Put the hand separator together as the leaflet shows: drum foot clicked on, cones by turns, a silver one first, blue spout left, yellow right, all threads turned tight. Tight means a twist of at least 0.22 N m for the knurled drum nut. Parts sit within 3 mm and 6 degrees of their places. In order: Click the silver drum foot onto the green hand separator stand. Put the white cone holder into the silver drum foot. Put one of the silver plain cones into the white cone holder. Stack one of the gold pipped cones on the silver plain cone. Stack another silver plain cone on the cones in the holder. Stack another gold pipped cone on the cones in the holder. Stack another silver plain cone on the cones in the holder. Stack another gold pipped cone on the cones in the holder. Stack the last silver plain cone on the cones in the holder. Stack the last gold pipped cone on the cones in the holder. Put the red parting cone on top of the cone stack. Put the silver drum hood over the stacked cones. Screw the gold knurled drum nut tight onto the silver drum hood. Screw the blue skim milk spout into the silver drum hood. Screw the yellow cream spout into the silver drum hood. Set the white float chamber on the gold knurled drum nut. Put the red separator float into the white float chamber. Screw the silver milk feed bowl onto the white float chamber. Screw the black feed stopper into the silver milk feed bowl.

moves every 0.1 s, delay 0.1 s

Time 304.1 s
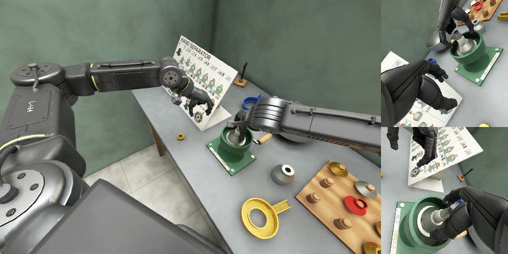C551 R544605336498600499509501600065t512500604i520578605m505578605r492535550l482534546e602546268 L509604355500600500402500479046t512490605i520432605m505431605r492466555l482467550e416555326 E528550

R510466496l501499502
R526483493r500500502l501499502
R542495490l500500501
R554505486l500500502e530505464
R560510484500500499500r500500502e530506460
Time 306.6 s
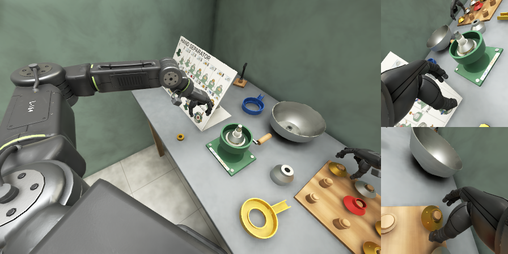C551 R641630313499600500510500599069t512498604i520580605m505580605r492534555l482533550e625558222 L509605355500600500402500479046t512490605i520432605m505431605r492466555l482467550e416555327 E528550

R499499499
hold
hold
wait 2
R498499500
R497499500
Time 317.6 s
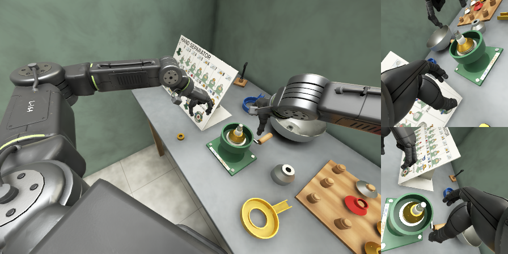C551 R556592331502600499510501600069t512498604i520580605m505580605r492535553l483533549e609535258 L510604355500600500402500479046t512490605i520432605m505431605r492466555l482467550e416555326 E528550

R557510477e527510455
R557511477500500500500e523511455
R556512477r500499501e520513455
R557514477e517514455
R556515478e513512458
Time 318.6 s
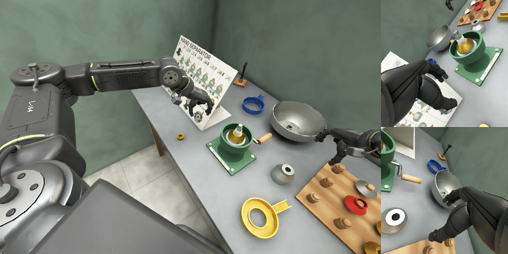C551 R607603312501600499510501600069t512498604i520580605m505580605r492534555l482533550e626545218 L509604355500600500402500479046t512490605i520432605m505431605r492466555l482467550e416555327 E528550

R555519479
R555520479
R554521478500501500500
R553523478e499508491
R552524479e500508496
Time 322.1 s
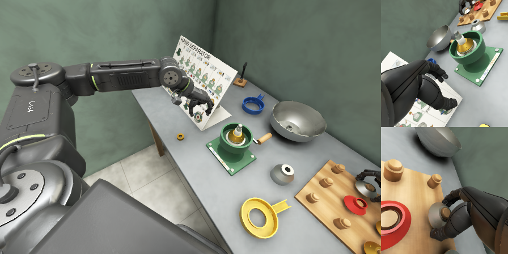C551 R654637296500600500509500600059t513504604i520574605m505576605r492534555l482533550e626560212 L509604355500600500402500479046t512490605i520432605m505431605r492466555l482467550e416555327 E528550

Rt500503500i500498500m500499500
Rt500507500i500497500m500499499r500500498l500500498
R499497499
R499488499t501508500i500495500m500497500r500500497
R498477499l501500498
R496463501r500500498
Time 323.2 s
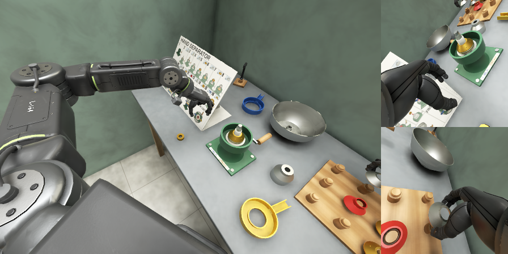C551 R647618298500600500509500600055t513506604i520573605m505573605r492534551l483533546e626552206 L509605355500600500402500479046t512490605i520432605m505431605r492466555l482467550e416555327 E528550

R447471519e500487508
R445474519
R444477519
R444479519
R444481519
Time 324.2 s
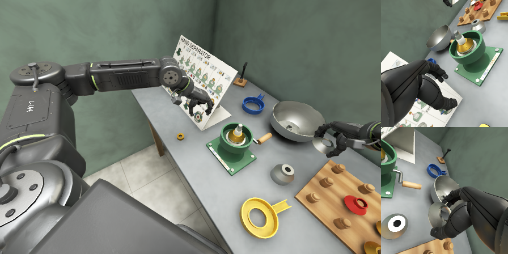C551 R598597316501600500510500600055t513506604i520573605m505573605r492535550l482534545e625541223 L509604355500600500402500479046t512490605i520432605m505431605r492466555l482467550e416555327 E528550

R442488520e485487545
R442489520
R442490520
R443491520
R442493520e470490547
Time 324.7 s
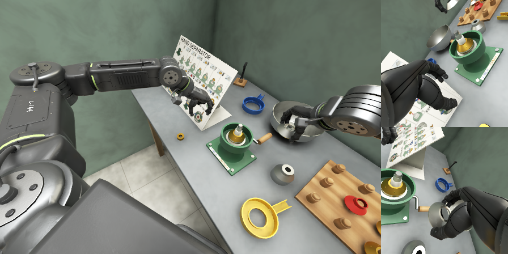C551 R573591325501600500510500600055t513506604i520573605m505573605r492535550l482534545e618535244 L509604355500600500402500479046t512490605i520432605m505431605r492466555l482467550e416555327 E528550

R442496519500501501500
R445500518
R452506516
R467517511
R482526505
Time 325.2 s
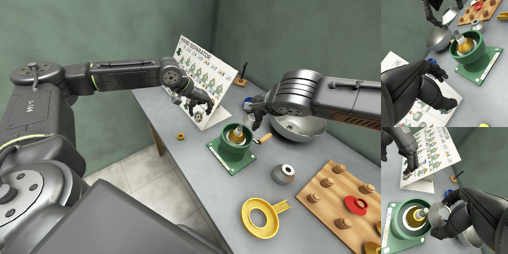C551 R548591334500600499511501599055t513506604i520573605m505573605r492535550l482534545e604533263 L509604355500600500402500479046t512490605i520432605m505431605r492466555l482467550e416555326 E528550

R494528501e495514509
R499525499
R500516498
hold
hold
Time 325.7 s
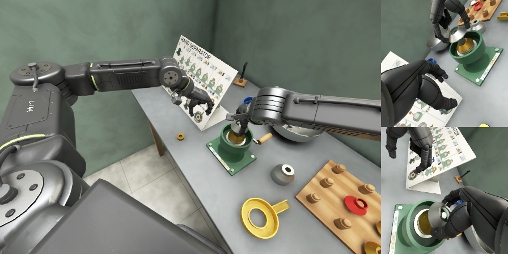C551 R543601336500600499511501599055t513506604i520573605m505573605r492535550l482534545e600538269 L509604355500600500402500479046t512490605i520432605m505431605r492466555l482467550e416555327 E528550

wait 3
R501500499
R502500498
R503500498
R502499498
hold
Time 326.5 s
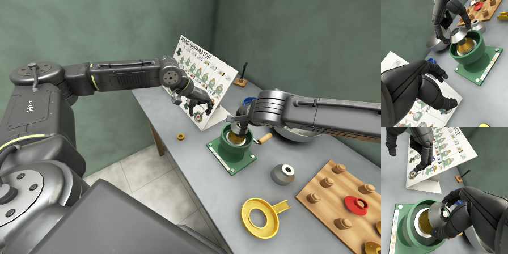C551 R543602336500600499511501599055t513506604i520573605m505573605r492535550l482534545e600539268 L509604355500600500402500479046t512490605i520432605m505431605r492466555l482467550e416555326 E528550

hold
R500507498501500499500
R500516498
R500521498
R500521499500500499500
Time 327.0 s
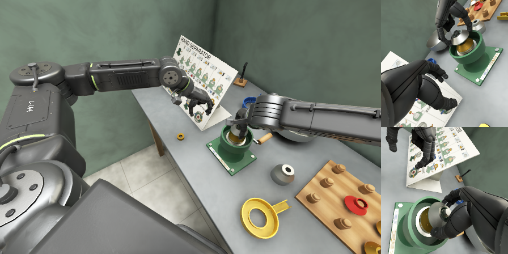C551 R543606336501600500510500599055t513506604i520573605m505573605r492535550l482534545e600540269 L509604355500600500402500479046t512490605i520432605m505431605r492466555l482467550e416555327 E528550

R500518499
R500514498
R500508498
hold
hold
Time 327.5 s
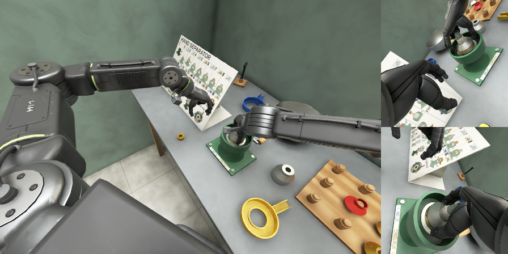C551 R543612336502600500510500599055t513506604i520573605m505573605r492535550l482534545e600545270 L509604355500600500402500479046t512490605i520432605m505431605r492466555l482467550e416555326 E528550

R501499499
hold
hold
R500499499501499500500t500504500i499497500m500499500
Rt500501500i500499500m500499500
R500499499500499500500t500499500i500501500m500501500
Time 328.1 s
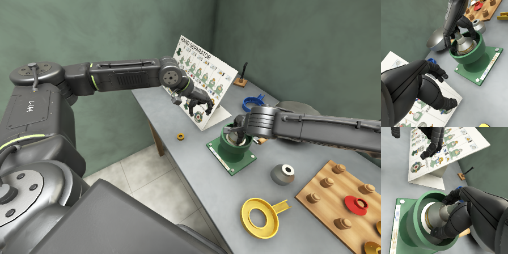C551 R543612336502600500510500599055t513506604i520573605m505573605r492535550l482534545e600545270 L509604355500600500402500479046t512490605i520432605m505431605r492466555l482467550e416555326 E528550

R501498499t500498500i500502500m500502500
R500489499t500498500i500503500m500503500e500491499
R500478498t500497500i500503500m500503500e501485497
R500463498t500494500i500506500m500506500r500500502l500500501e501476495
R501452498t500495500m500504500r500499502l500500502e502472492
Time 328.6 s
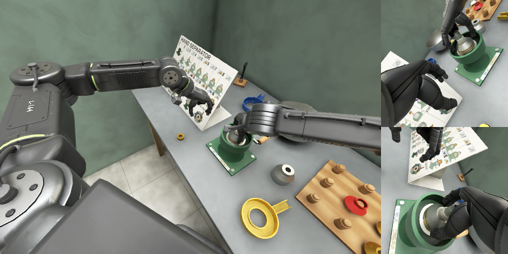C551 R543609336501600500509500600060t513503604i520576605m505576605r492535550l482534545e600543269 L509604355500600500402500479046t512490605i520432605m505431605r492466555l482467550e416555326 E528550

R504450496t500497500i500503500r500498503l500500503e504472489
R508456492r500499503e507477486
R518470482r500500502e517484477
R530484472l500500501e526492468
R538501465500500501500r500500501e533503461
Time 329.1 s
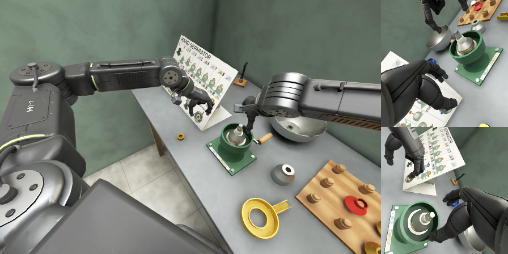C551 R546590333501600500509499600069t513498604i520581605m505580605r492533554l482534548e603532263 L509604355500600500402500479046t512490605i520432605m505431605r492466555l482467550e417555326 E528550

R541515462r500500501e533512459
R539529464l500499501e530519461
R535538467499501500500e525523465
R529545472499501500500e520527471
R523550476e514529479
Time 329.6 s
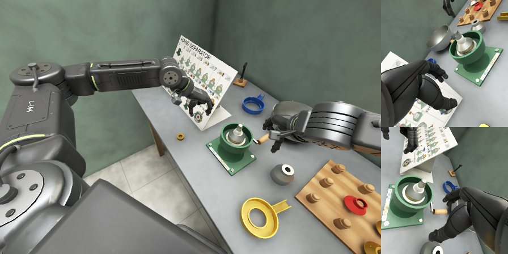C551 R563597319501600501510499600069t513498604i520581605m505580605r492533555l482533549e617537246 L509604355500600500402500479046t512490605i520432605m505431605r492466555l482467550e416555327 E528550

R517552482
R512552487
R507543492
R503532496
R501517498
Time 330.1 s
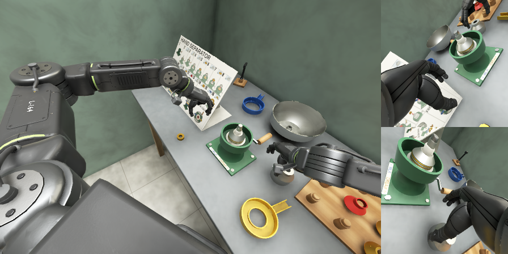C551 R571620311501600500510500599069t513498604i520581605m505580605r492533555l482533550e621550240 L509604355500600500402500479046t512490605i520432605m505431605r492466555l482467550e416555327 E528550

R500507499
hold
hold
hold
R500499499500500501500
L500499499
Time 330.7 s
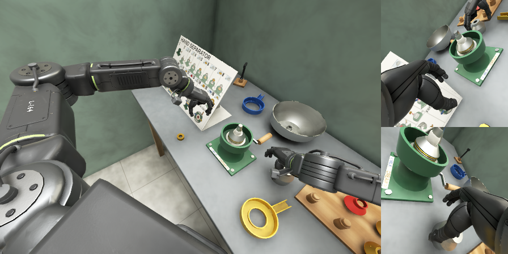C551 R571624311500600500510500599069t513498604i520581605m505580605r492533555l482533550e621553240 L509604355500600500402500479046t512490605i520432605m505431605r492466555l482467550e416555327 E528550

R500495499e500493501 L500494499e502497501
R500487499e499485502 L500487499e502490501
R499478499e499478502 L500478499e500481500
R499470499e500473500 L499471498e501475500
R500468499e500471500 L499468498e500472500
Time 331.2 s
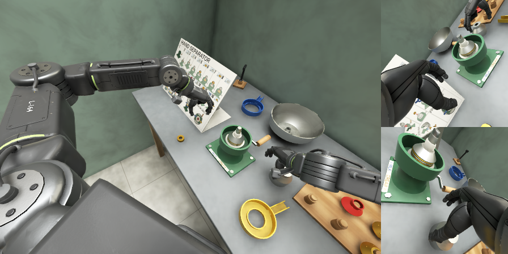C551 R571624311500600500510500599069t513498604i520581605m505580605r492533555l482533550e621553240 L509604355500600500402500479046t512490605i520432605m505431605r492466555l482467550e416556327 E528550

R500468499e500471500 L500469499e501472501
R500474499e500475501 L501474499e502476501
R500478499e499477501 L500477499e502477501
R500482499e499479502 L500482499e502477501
L500488499
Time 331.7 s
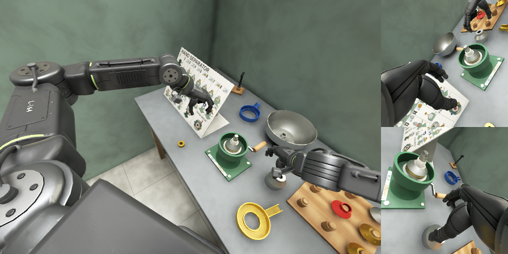C551 R571623311500600500510500599069t513498604i520581605m505580605r492533555l482533550e621553239 L509603355500600500402500479046t512490605i520432605m505431605r492466555l482467550e416556327 E528550

hold
hold
hold
hold
hold
R508500491500496500500
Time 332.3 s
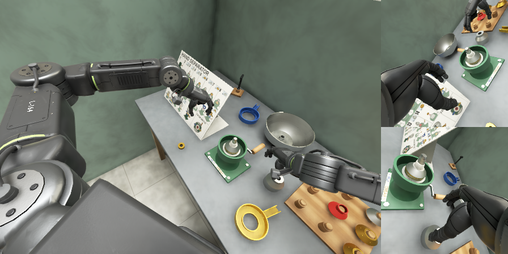C551 R571624311500600500510500599069t513498604i520581605m505580605r492533555l482533550e621552240 L509604355500600500402500479046t512490605i520432605m505431605r492466555l482467550e416555327 E528550

R517502481500492500500
R529504469500487500500
R537506460500483500500
R542508455500479500500 L500499498
R544508454500478500500e504502430
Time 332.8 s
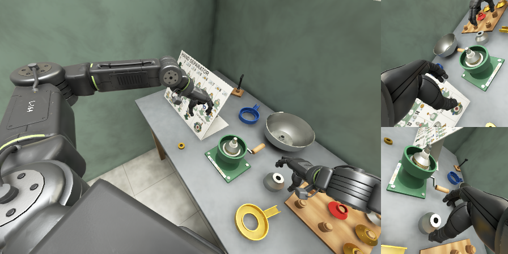C551 R582626300500600500493500600069t513498604i520581605m505580605r492533555l482533550e625551225 L509604355500600500402500479046t512490605i520432605m505431605r492466555l482467550e416555327 E528550

R544509454500478500500e498509431
R544510454500479500500e494510437
R545511454500479500500e490509447
R545511454500478500500e489507457
R544512454500478500500
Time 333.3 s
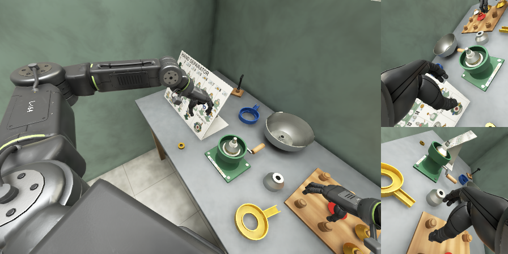C551 R602631279500600500460500592069t513498604i520581605m505580605r492533555l482533550e624554195 L509604355500600500402500479046t512490605i520432605m505431605r492466555l482467550e416555327 E528550

R544513455500478500500
R543515455500478500500
R542517456500478500500
R540521458499478500500
R536525462499479500500
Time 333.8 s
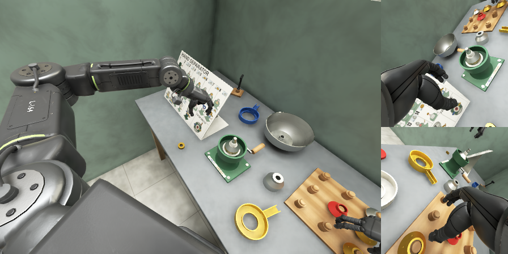C551 R621638259500600501432500573069t513498604i520581605m505580605r492533555l482533550e621556184 L509604355500600500402500479046t512490605i520432605m505431605r492466555l482467550e416555327 E528550

R524526474499484500500
R513524486499490500500
R504515494
hold
R499501499
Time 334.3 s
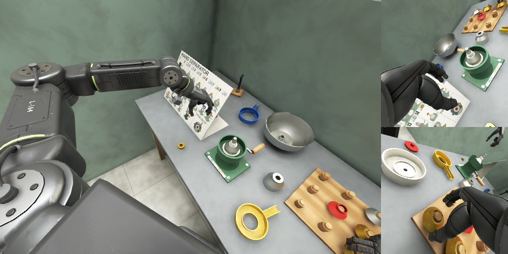C551 R630648250500600500419500559069t513498604i520581605m505580605r492533555l482533550e622558189 L509604355500600500402500479046t512490605i520432605m505431605r492466555l482467550e416555327 E528550

hold
hold
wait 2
R498499500
R497499501
hold
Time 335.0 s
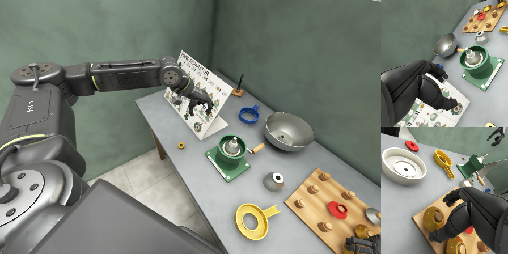C551 R630648251500600500419500559069t513498604i520581605m505580605r492533555l482533550e622558189 L509604355500600500402500479046t512490605i520432605m505431605r492466555l482467550e416555327 E528550

hold
hold
R500508500
R500516501
R500521502
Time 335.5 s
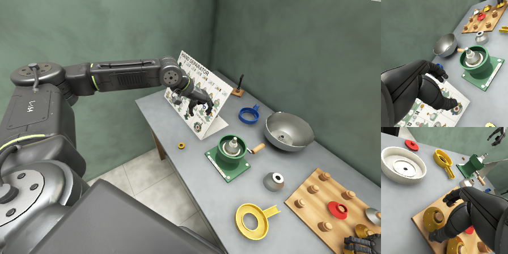C551 R630650251500600500419500559069t513498604i520581605m505580605r492533555l482533550e623558190 L509604355500600500402500479046t512490605i520432605m505431605r492466555l482467550e416555327 E528550

R500519501
R499512500
R499505499
hold
hold
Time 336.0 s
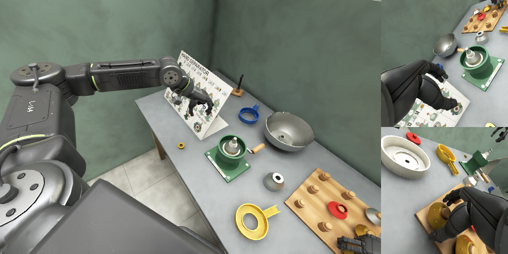C551 R630656251500600500419500559069t513498604i520581605m505580605r492533555l482533550e623561194 L509604355500600500402500479046t512490605i520432605m505431605r492466555l482467550e416555327 E528550

hold
R499499500500499500500t500504500i500496500m500497500
Rt500506500i500494500m500495500
Rt500506500i500494500
Rt500506500i500494500m500495500
Rt500505500i500495500m500495500
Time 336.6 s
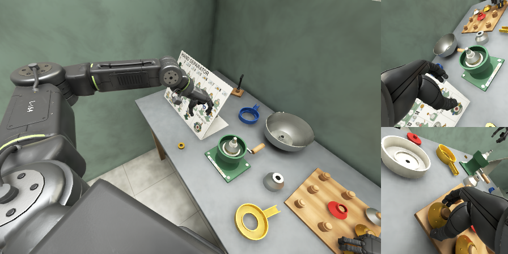C551 R630656251500600500419500558059t513504604i520575605m505575605r492533555l482533550e624561195 L509604355500600500402500479046t512490605i520432605m505431605r492466555l482467550e416555327 E528550

Ri500497500m500499499
Rt500507500i500497500m500498499r500501498l500500498
R499498500r500500498
R499489500t501508500i500496500m500497500r500500497l501500498
R499477500l501501498
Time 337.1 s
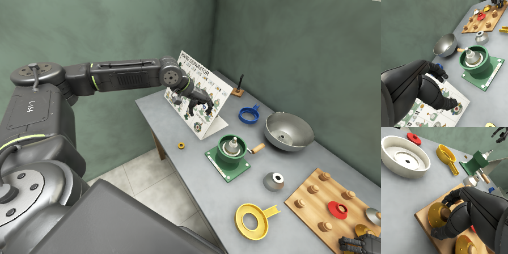C551 R630656252500600500419500558055t512506604i520573605m505574605r492534553l482533548e624561195 L509604355500600500402500479046t512490605i520432605m505431605r492466555l482467550e416555327 E528550

R496462502501502500500r500500498
R491453507500505500500
R481452517500509500500i499495500r499501498l500500498
R471456527500512500500
R463462534500514500500
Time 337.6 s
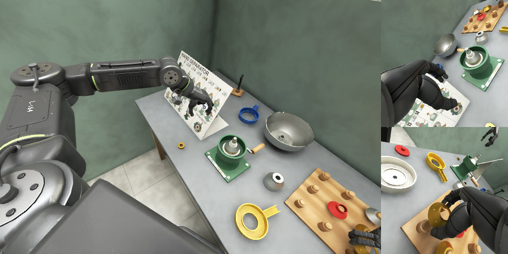C551 R626638256501600500423501564055t513506604i520573605m505573605r492534550l482534546e621556186 L509604355500600500402500479046t512490605i520432605m505431605r492466555l482467550e416555327 E528550

R459467538501515501500
R457472540501515501500
R456475541501515501500
R455477542501515501500
R455479542501515501500
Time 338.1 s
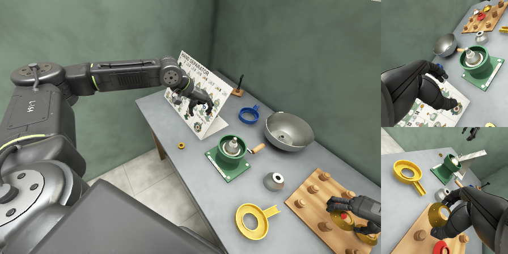C551 R608625273501600500440501580055t513506604i520573605m505573605r491534550l482534545e621555186 L509604355500600500402500479046t512490605i520432605m505431605r492466555l482467550e416555327 E528550

R454480542501515501500
R454482543501515500500e510496547
R454483543500515500500
R454484543500515500500
R454485543501515501500
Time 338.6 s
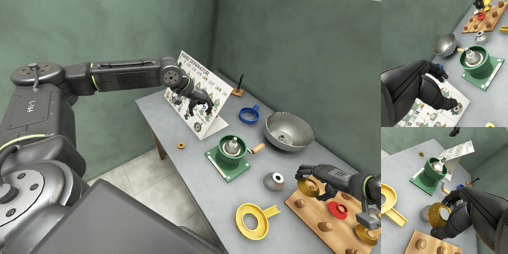C551 R588616293501600499460501592055t513506604i520573605m505573605r491534550l482534545e626554203 L509604355500600500402500479046t512490605i520432605m505431605r492466555l482467550e416555327 E528550

R454486543501515501500
R453488543501515500500e490500570
R453490543501515500500e485500570
R453491544501515500500e478500571
R453492544501515500500
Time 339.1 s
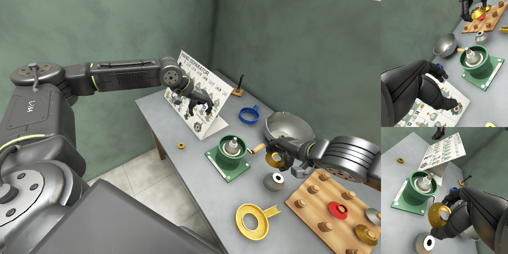C551 R567611312500600500482500598055t513506604i520573605m505573605r491534550l482534545e623553232 L509604355500600500402500479046t512490605i520432605m505431605r492466555l482467550e416555327 E528550

R453495544500515500500
R454498543500515500500
R458503539500514500500
R465509533501512500500e463508543
R478516520501508500500
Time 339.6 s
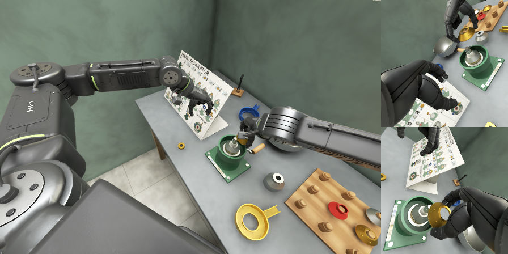C551 R547610332500600499505501600055t513506604i520573605m505573605r491534550l482534545e609555261 L509604355500600500402500479046t512490605i520432605m505431605r492466555l482467550e416555326 E528550

R490519509
R498514501
R501507499
hold
hold
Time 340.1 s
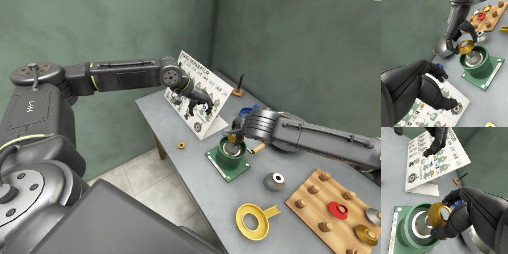C551 R543615336500600500510500600055t513506604i520573605m505573605r491534550l482534545e602558268 L509604355500600500402500479046t512490605i520432605m505431605r492466555l482467550e416555326 E528550

hold
hold
hold
R502500497
Rt499507500i500496500
hold
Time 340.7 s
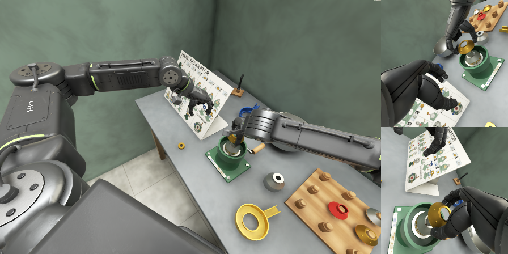C551 R543615336500600500510500600055t513506604i520573605m505573605r491534550l482534545e602559268 L509604355500600500402500479046t512490605i520432605m505431605r492466555l482467550e416555326 E528550

hold
hold
R501507499
R501515499499500501500
R501523499t502507500
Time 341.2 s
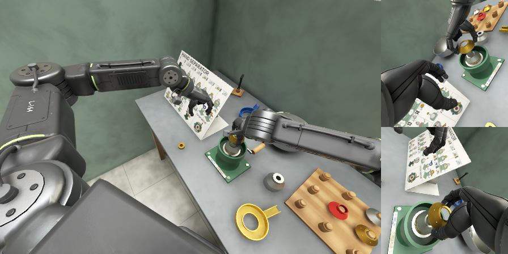C551 R543616335500600500510500600055t512506604i520573605m505573605r491534550l482534545e602559268 L509604355500600500402500479046t512490605i520432605m505431605r492466555l482467550e416555326 E528550

R501527499499500502500
R501526499
R501523499
R500517498e498507500
R500512498
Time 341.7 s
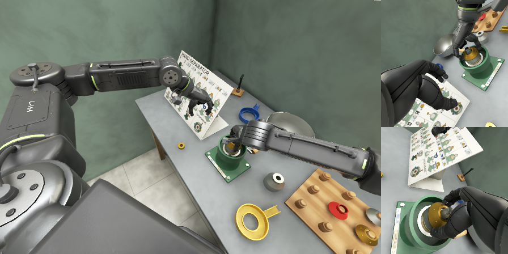C551 R543627336498600499510502600055t513506604i520573605m505573605r491534550l482534545e601566267 L509604355500600500402500479046t512490605i520432605m505431605r492466555l482467550e416555326 E528550

R500507499
R500503499
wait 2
Rt500506500i499497500m500498500
Rt500502500i500499500m500499500
R500499498500499501500t500499500i500501500m500501500
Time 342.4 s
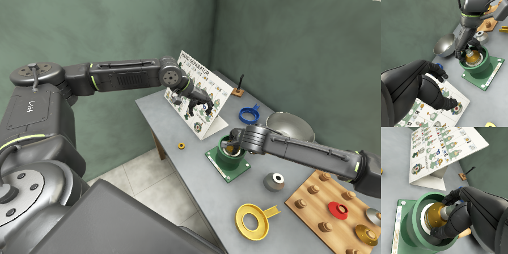C551 R543631336498600499510501600055t513506604i520573605m505573605r491534550l482534545e600567267 L509604355500600500402500479046t512490605i520432605m505431605r492466555l482467550e416555326 E528550

R501498498t500498500i500501500
R501488499t500498500i500502500m500502500
R500476499t500498500i500503500m500503500
R500462499t500494500i500506500m500506500r500500501l500500501
R501454498r500500503l500499503
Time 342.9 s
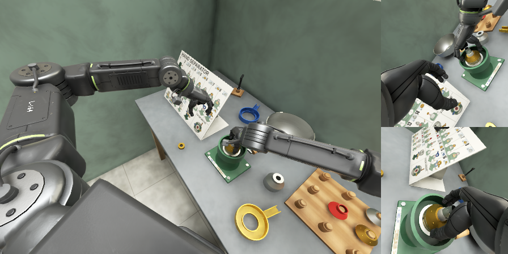C551 R543627336497600499509502600059t513503604i520575605m505575605r491534550l482534545e601566267 L509604355500600500402500479046t512490605i520432605m505431605r492466555l482467550e416555326 E528550

R506460495t500496500m500503500e507475497
R513472492500501499500t500499500r500500503l500499503
R528486485
R542496479500502500500r500500502
R552503474500502500500l501500501
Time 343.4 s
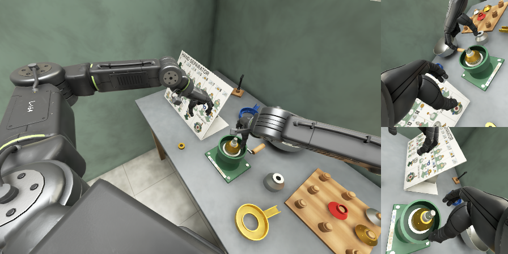C551 R548613333498600499510501600069t513498604i520580605m505580605r491534553l482532548e606557264 L509604355500600500402500479046t512490605i520432605m505431605r492466555l482467550e417555326 E528550

R556507471500502500500l501500501e531501453
R557509471500503500500r500500501e529499450
R557510471e525499449
R557511471500503499500e521500449
R557511471e517500449
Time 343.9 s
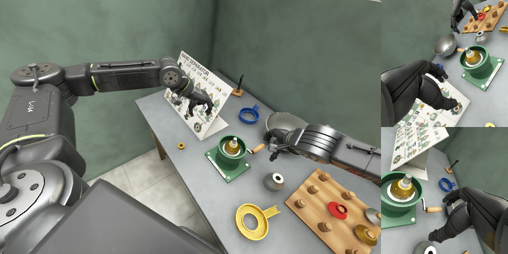C551 R572616322498600500513500599069t513498604i520580605m505580605r492534555l482532550e620557242 L509604355500600500402500479046t512490605i520432605m505431605r492466555l482467550e416555327 E528550

R557511472499503499500e513499452
R557512472e509499455
R556513471500503500500e506500456
R556513471e504499457
R556513471500503499500
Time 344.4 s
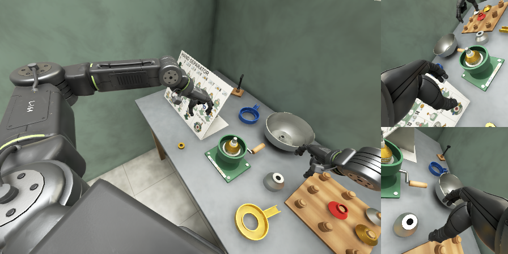C551 R598621309498600500517501599069t513498604i520580605m505580605r492534555l482532550e626556220 L509604355500600500402500479046t512490605i520432605m505431605r492466555l482467550e416555327 E528550

R556513472500503499500
R556514472500503499500
R556515472
R556515472500502499500
R555515472500503499500
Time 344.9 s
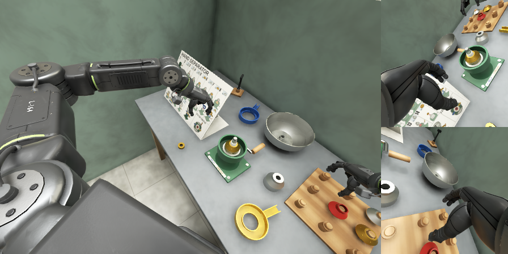C551 R624627297499600500520500598069t513498604i520580605m505580605r492534555l482532550e626556204 L509604355500600500402500479046t512490605i520432605m505431605r492466555l482467550e416555327 E528550

R555516472500503499500
R555517473500503499500
R555519473500503499500e500501500
R554521473
R551523475500502499500
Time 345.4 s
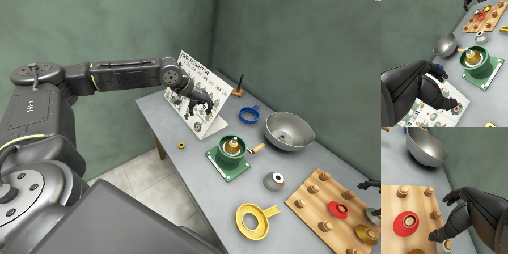C551 R649635285499600500524501597069t513498604i520580605m505580605r492534555l482532550e625557199 L509604355500600500402500479046t512490605i520432605m505431605r492466555l482467550e416555327 E528550

R545525477500502499500
R531525484
R516522491500502499500
R505514496500501499500
hold
